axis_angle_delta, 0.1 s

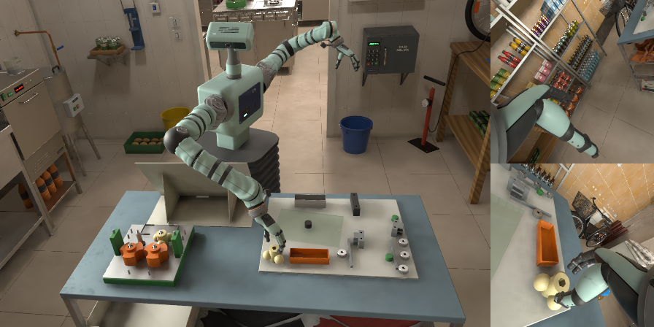R 471 -535 79, 0 0 -100, 94 -35 0, 46, tips 13 10 105, 20 68 106, 5 69 105. L 360 471 330, 0 0 -100, -100 0 0, 81, tips 13 10 103, 18 -89 104, 3 -89 105. Base. Camera 957 -1378 1003, -47 70 -53, 85 51 -9

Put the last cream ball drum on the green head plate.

right position: 0.0 0.1 -1.4; rotation: 0.40 -0.64 0.66 0.5; gripper: 4.7; thumb: 0.0 -0.1 0.0; index: 0.0 0.0 0.0; middle: 0.0 0.1 0.0
left position: 0.0 0.0 0.0; thumb: 0.0 0.0 0.0
base: 0.0 0.0 0.0
